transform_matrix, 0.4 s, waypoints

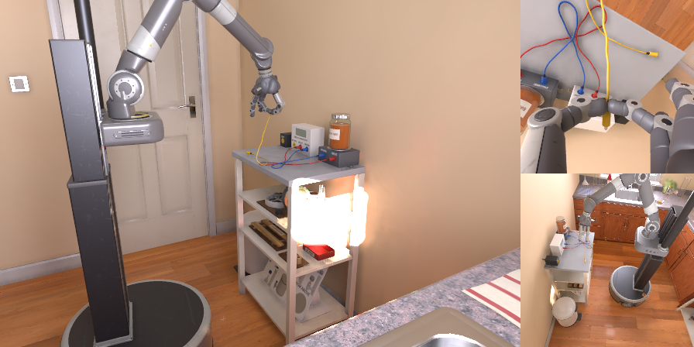R 656 134 1076, 24 19 -95, -49 87 5, 0, tips 0 -11 158, 30 95 176, 0 10 160, -30 94 177. Base. Camera 68 -1358 1292, 32 90 -30, 94 -34 -1
matrix: -0.836 -0.493 0.240 0.656 -0.457 0.869 0.189 0.134 -0.302 0.049 -0.952 1.076; gripper: 0.000; thumb: 0.000 -0.011 0.158; index: 0.030 0.095 0.176; middle: 0.000 0.010 0.160; ring: -0.030 0.094 0.177
base: 0.000 0.000 0.000

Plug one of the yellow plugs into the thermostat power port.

matrix: -0.915 -0.351 0.201 0.672 -0.332 0.936 0.119 0.180 -0.229 0.042 -0.972 1.006; thumb: 0.000 -0.004 0.153; index: 0.030 0.094 0.176; middle: 0.000 -0.003 0.152
